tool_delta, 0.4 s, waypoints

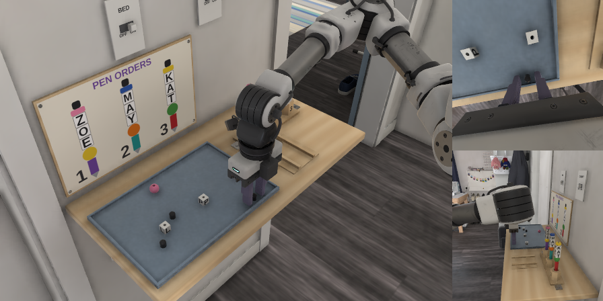R 55 649 623, 0 100 0, 70 0 72, 29. Camera 670, 0 65 76, 100 1 0

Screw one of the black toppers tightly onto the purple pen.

R500500500500500500480
